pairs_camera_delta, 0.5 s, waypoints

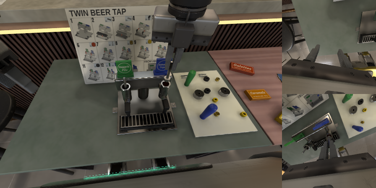R 80 -78 301, 0 57 82, 99 13 -9, 6. L -302 -22 280, 0 57 82, 97 20 -14, 59. Base. Head -6 55. Camera 427, 0 -57 -82

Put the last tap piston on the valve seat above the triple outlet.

R: position x=+1 y=+16 z=+22 grip=-6 | L: position x=+0 y=+0 z=+0 | base forward=+0 left=+0 turn_left=+0.0 | head pan=-0.2 tilt=-0.1
